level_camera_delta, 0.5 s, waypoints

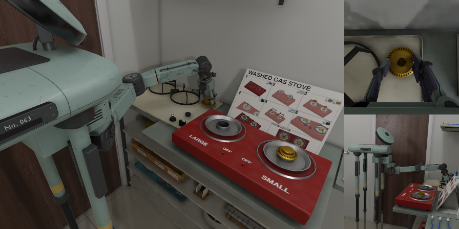R 231 561 1085, 26 92 28, 74 0 -68, 54. Base. Camera 1459, 1 53 85, 100 -3 0

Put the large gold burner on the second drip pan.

R486443474500506500490
